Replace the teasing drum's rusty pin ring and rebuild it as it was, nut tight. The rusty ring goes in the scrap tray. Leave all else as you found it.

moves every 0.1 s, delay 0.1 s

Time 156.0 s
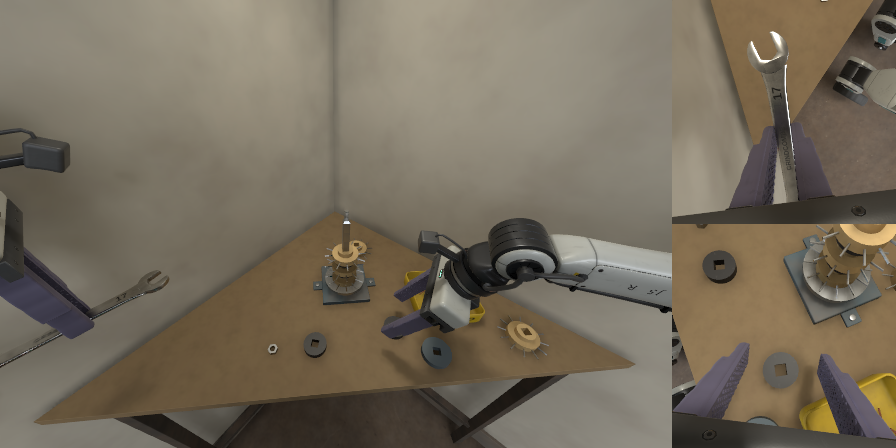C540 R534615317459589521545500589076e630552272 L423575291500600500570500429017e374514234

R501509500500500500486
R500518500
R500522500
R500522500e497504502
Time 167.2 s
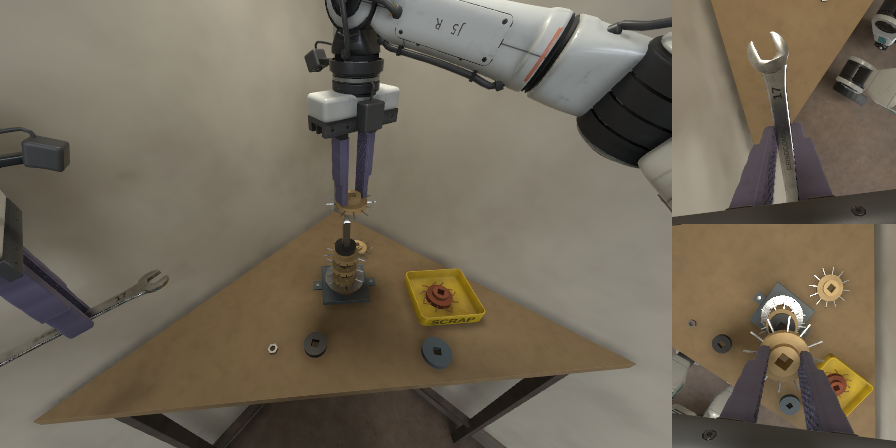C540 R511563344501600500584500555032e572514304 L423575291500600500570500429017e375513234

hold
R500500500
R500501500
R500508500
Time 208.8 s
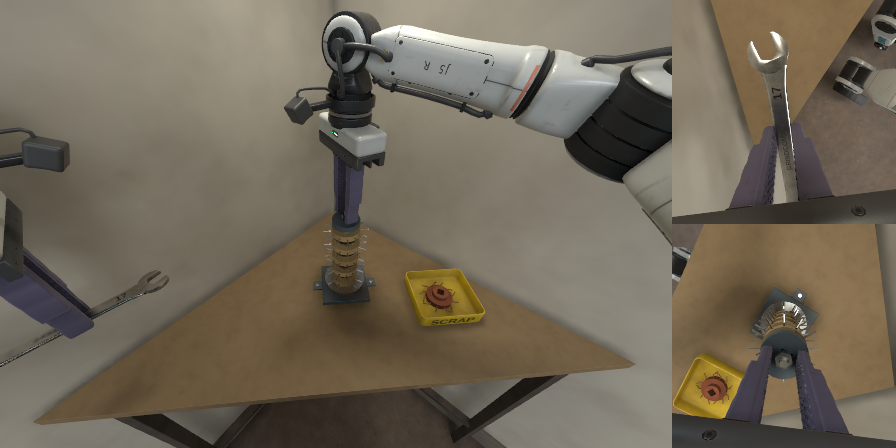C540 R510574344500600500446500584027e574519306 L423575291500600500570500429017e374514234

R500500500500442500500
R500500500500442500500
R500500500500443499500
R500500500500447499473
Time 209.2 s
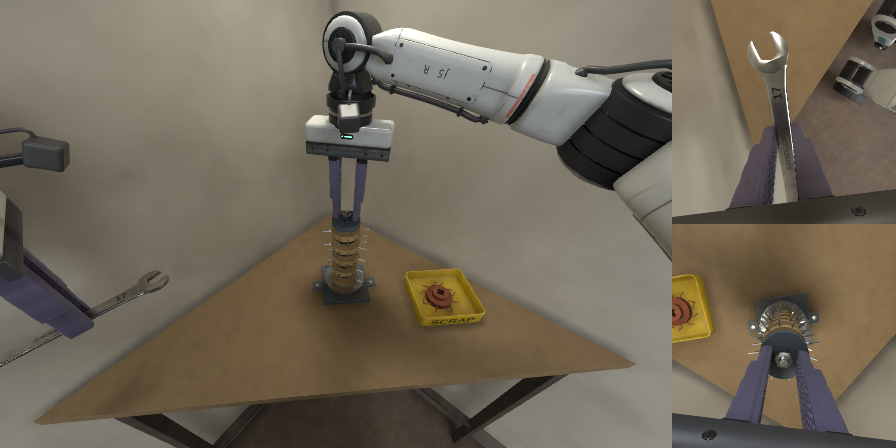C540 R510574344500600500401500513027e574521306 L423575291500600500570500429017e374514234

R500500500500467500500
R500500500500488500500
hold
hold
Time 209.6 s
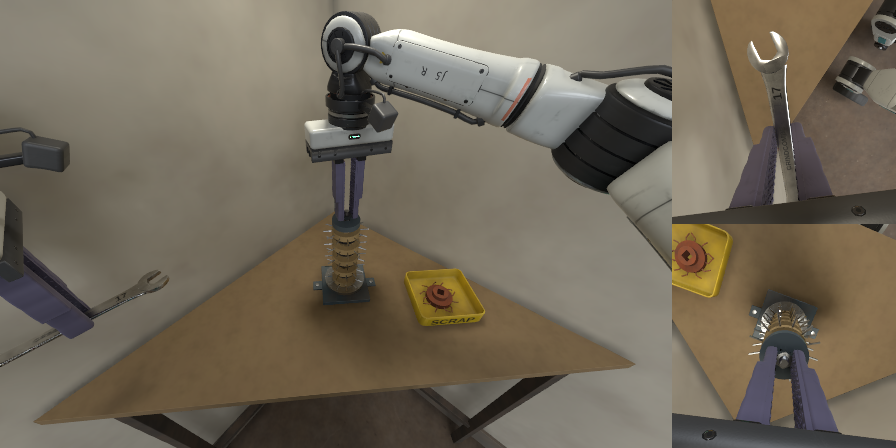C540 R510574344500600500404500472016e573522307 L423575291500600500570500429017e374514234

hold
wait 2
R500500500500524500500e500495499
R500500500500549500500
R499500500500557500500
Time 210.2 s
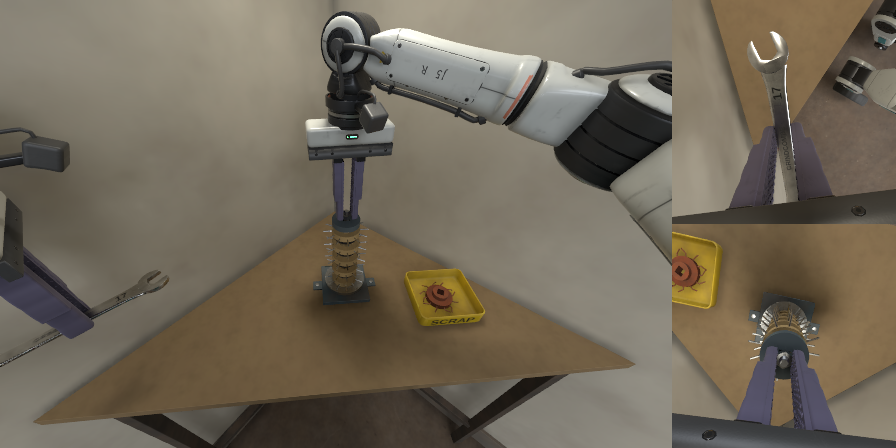C540 R510574344500600500400500497016e573521307 L423575291500600500570500429017e374514234

R499500500500557500500
R499500500501557500500
R499500500501558500500
R499500500500558500500
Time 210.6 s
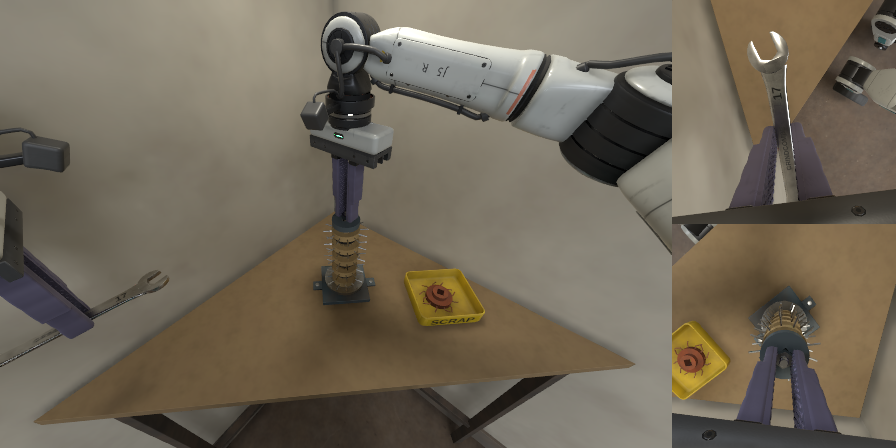C540 R510574344500600500433500574016e573520306 L423575291500600500570500429017e374514234

R499500500500557500500e500494498
R499500500500557500500
R499500500500558500500
R499500500501558500500
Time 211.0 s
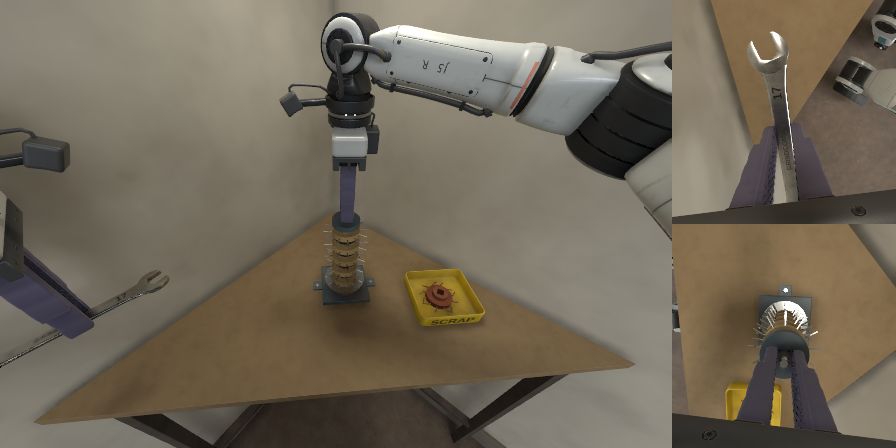C540 R510574344500600500514500599016e573518306 L423575291500600500570500429017e374514234

R499500500501557500500
R499500500500557500500e500491497
R499500500500557500500
R499500500501558500500
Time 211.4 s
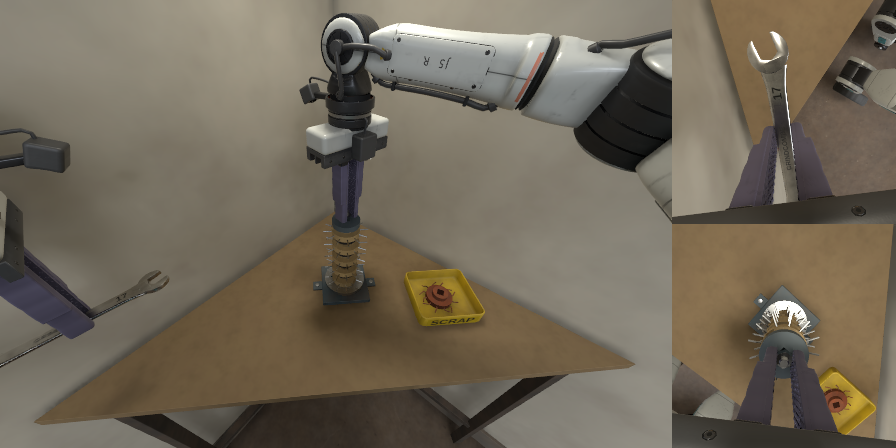C540 R510574344500600500585500553016e573515305 L423575291500600500570500429017e374514234

R499500500501558500500
R499500500500557500500
R499500500500557500500
R499500500500558500500
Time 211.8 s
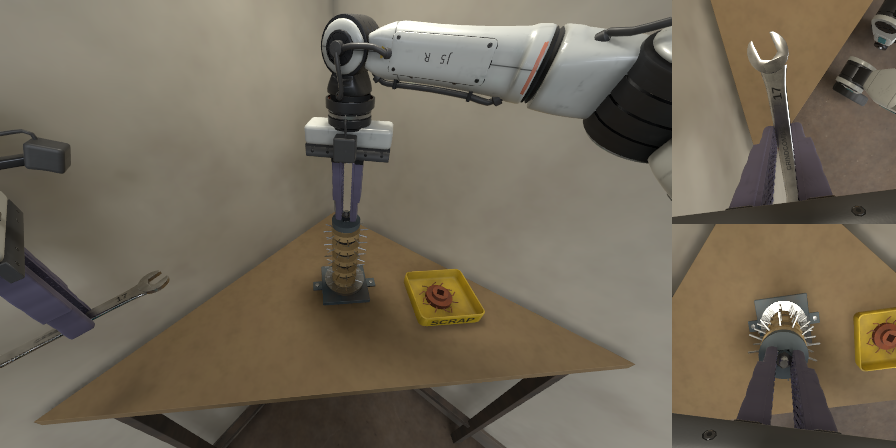C540 R510574344500600500595500469016e573512304 L423576291500600500570500429017e374514234

R500500500500558500500
R500500500500557500500e498489495
R500500500500557500500
R500500500500557500500
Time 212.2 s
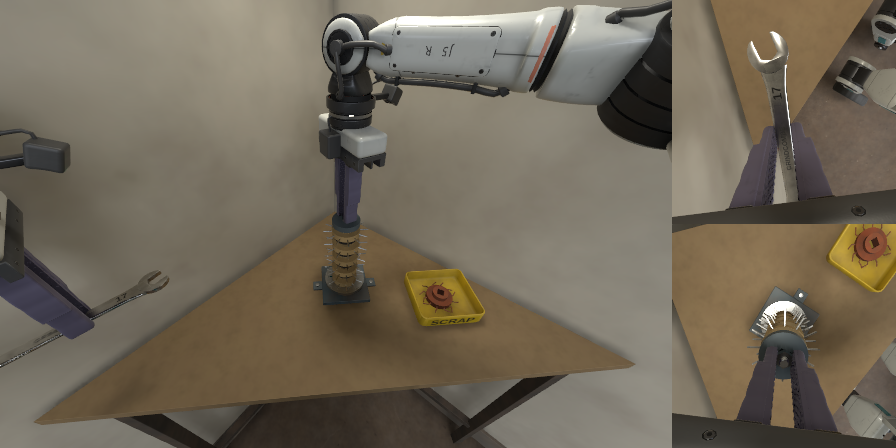C540 R510574344500600500537500407016e573509302 L423575291500600500570500429017e374514234

R500500500500554500511
R500500500500534500500
hold
hold
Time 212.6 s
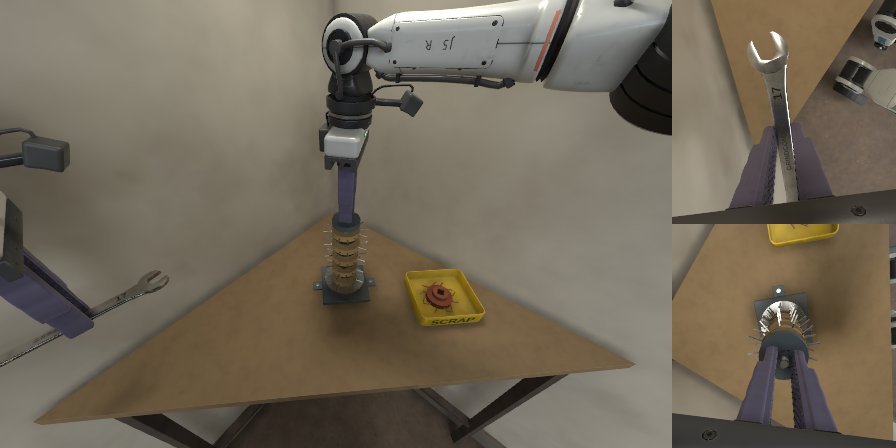C540 R510574344500600500475500403016e572506301 L423575291500600500570500429017e374514234

hold
hold
R500500500500496500500
R500500500500476500500
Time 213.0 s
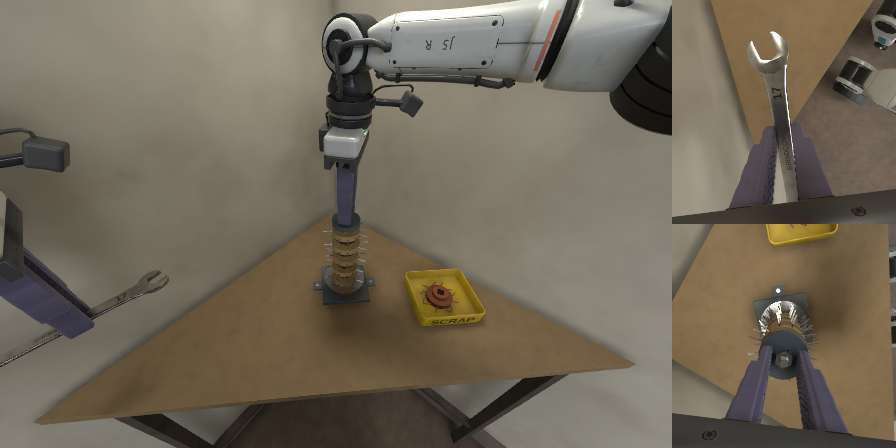C540 R510574344500600500476500403027e572505301 L423575291500600500570500429017e374514234

R500500500500454500500
R500500500500445500500
R500500500500443500500
R500500500500442500500
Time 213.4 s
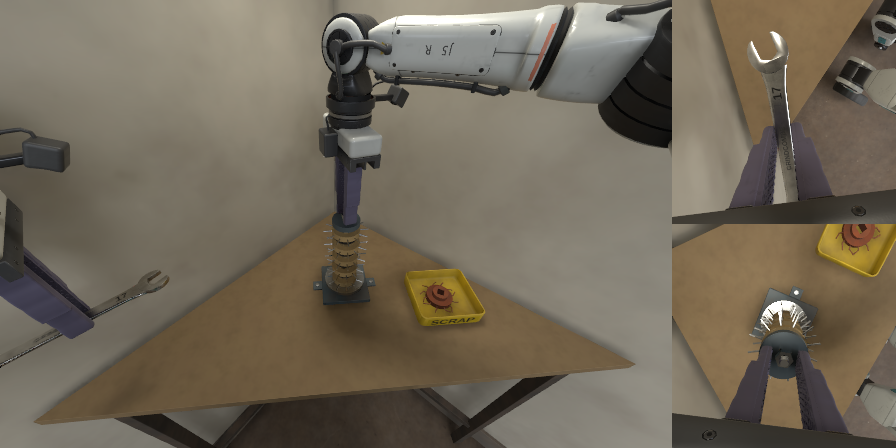C540 R510574344500600500542500409027e572508302 L423575291500600500570500429017e374514234

R500500500501442500500
R500500500501443500500
R500501500500443500500
R500500500500443500500
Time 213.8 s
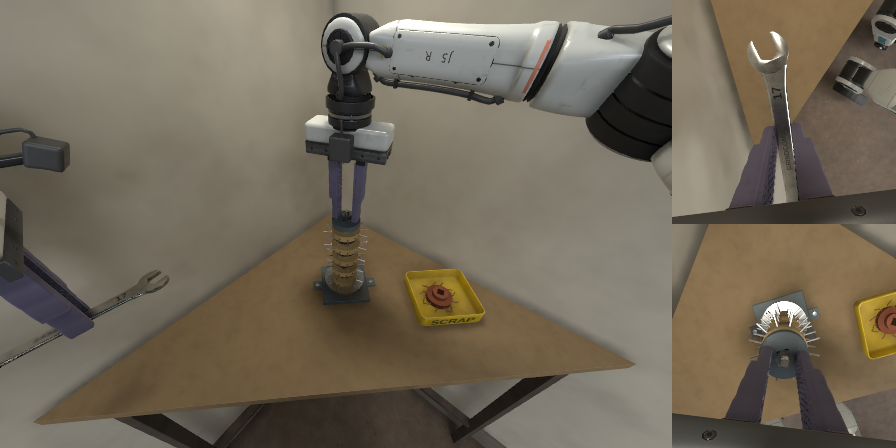C540 R510574344500600500597500474027e573512304 L423575291500600500570500429017e374514234

R501500500500443500500e501503501
R500500500500442500500
R500500500500442500500
R500500500500443500500
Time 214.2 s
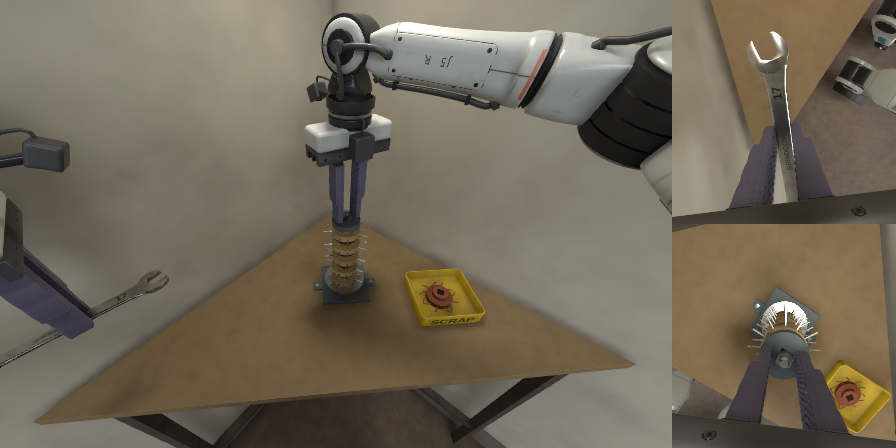C540 R510574344500600500582500558027e574514304 L423575291500600500570500429017e374514234

R500500500500443500500
R500500500500443500500
R500500500500443500500
R500500500500442500500
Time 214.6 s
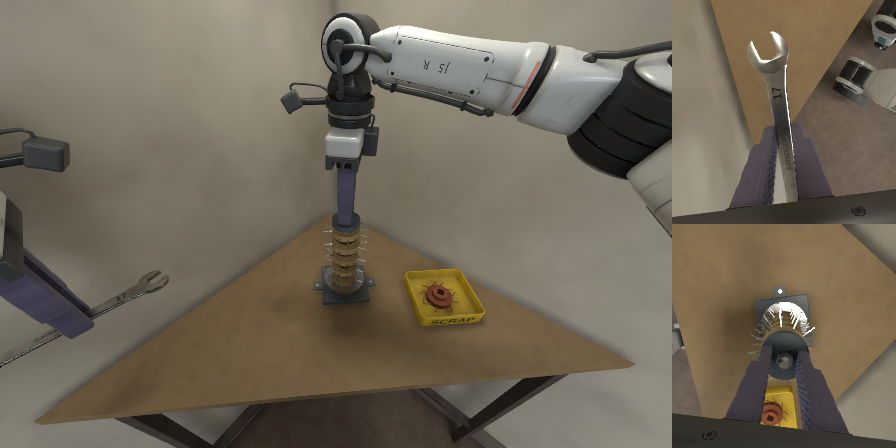C540 R510574344500600500509500600027e574517305 L423575291500600500570500429017e374514234

R500500500500442500500
R500500500500443500500
R500500500500443500500e500501500
R500500500500442500500
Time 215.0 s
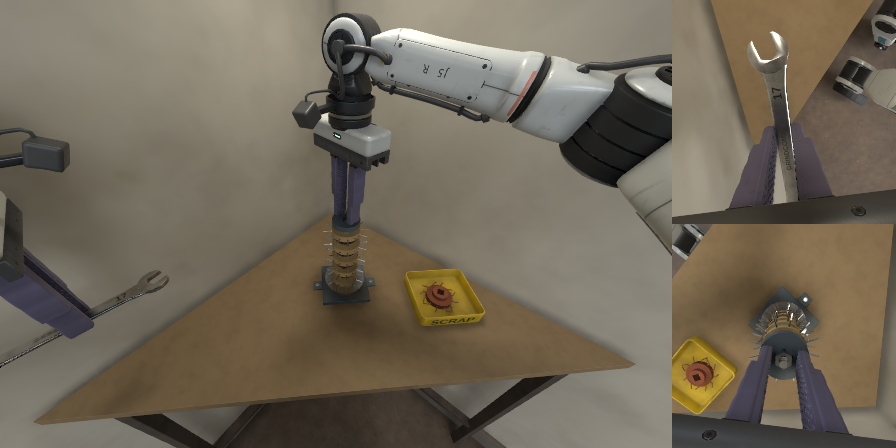C540 R510574344500600500438500578027e574520306 L423575291500600500570500429017e374514234

R500500500500442500500
R500500500500443500500
R500500500500447500473
R500500500500467500500
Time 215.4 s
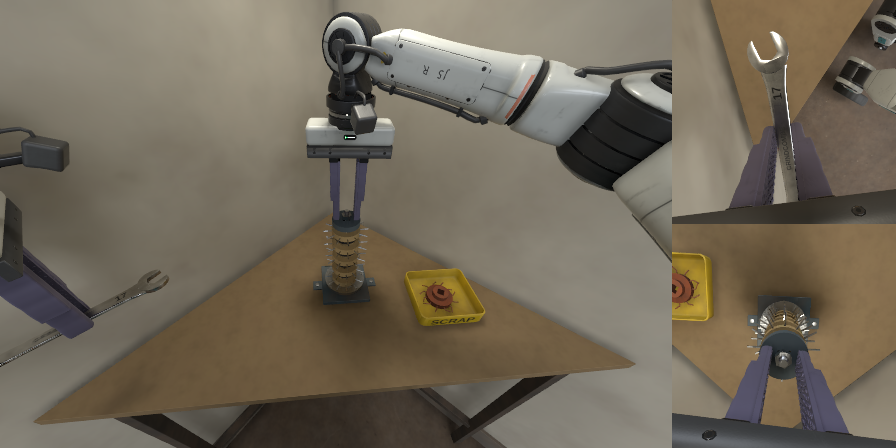C540 R510574344500600500400500492027e574521306 L423575291500600500570500429017e374514234

R500500500500488499500
hold
hold
hold
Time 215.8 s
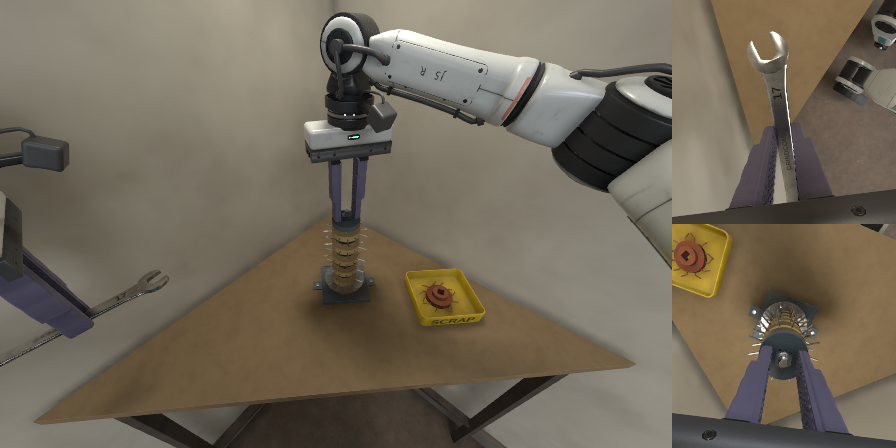C540 R510574344501600500404500472027e573522307 L423575291500600500570500429017e375514234

hold
hold
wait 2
R500500500500524501500
R500500500500549501500
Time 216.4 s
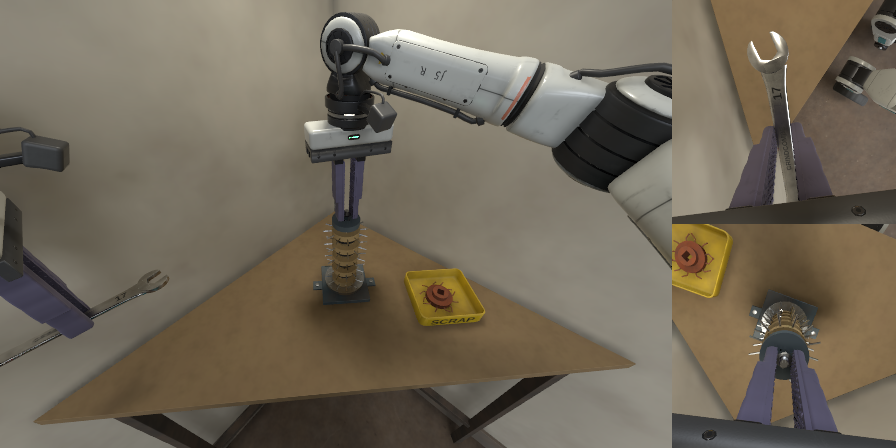C540 R510574344501600500404501473016e573522307 L423575291500600500570500429017e374514234

R500500500500557500500
R499500500500557500500
R499500500501557500500e501493498
R499500500501558500500
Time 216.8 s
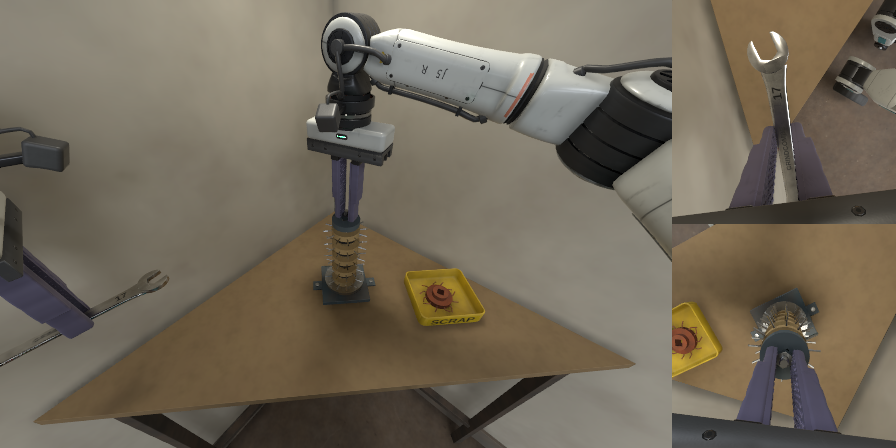C540 R510574344500600500419500559016e573521306 L423575291500600500570500429017e374514234

R499500500500558500500
R499500500500557501500
R499500500500557500500
R499500500500558500500
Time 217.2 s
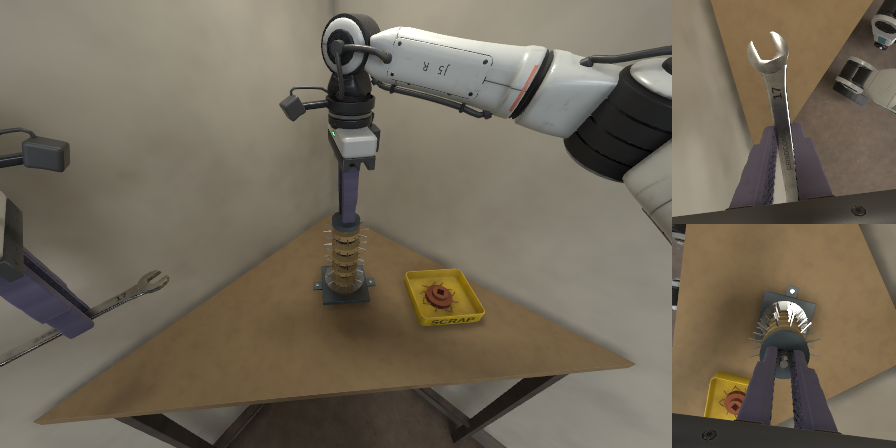C540 R510574344500600500493500600016e573518306 L423575291500600500570500429017e374514234

R499500500501558500500
R499500500501557500500e501492497
R499500500501557500500
R499500500501557500500
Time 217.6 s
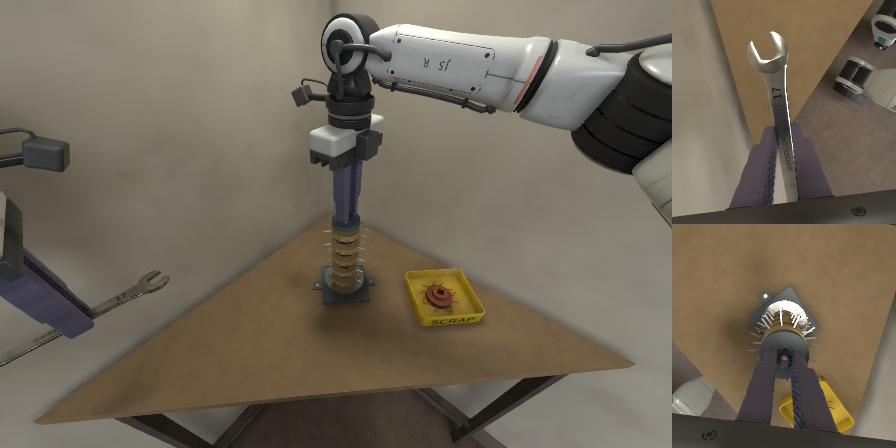C540 R510574344500600500572500569016e573516305 L423575291500600500570500429017e374514234

R499500500501557500500
R499500500500558500500
R499500500500558500500
R499500500501557500500e500490496
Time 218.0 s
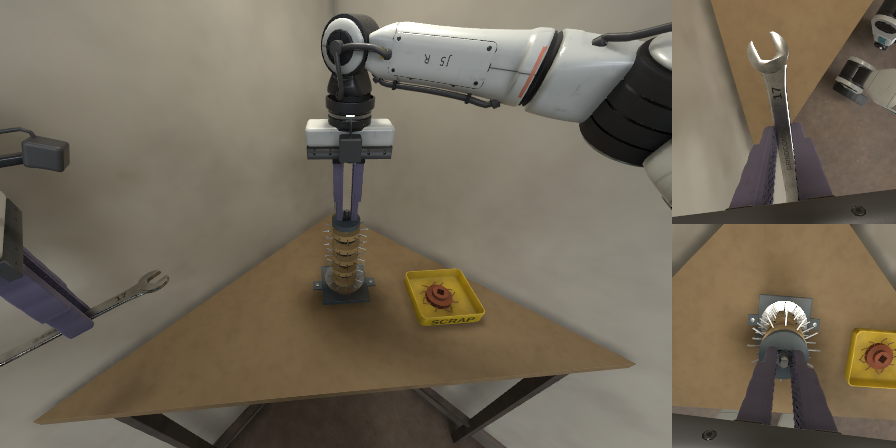C540 R510574344500600500599500489016e573514304 L423575291500600500570500429017e374514234

R500500500500557500500
R500500500500558500500
R500500500500558500500
R500500500500557500500
